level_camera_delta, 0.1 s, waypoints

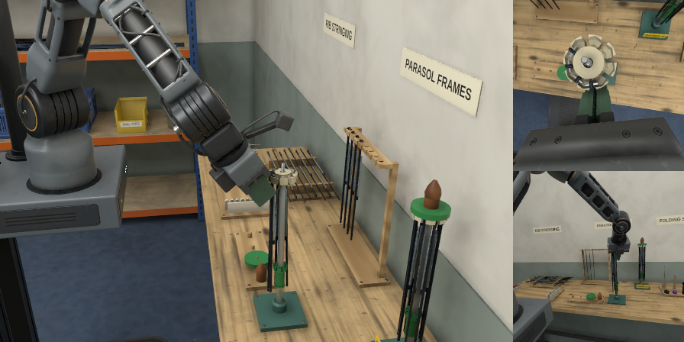R 11 385 767, 51 83 23, 42 0 -91, 2. Camera 654, 0 41 91, 100 0 0

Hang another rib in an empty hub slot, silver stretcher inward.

R501504501500500500498
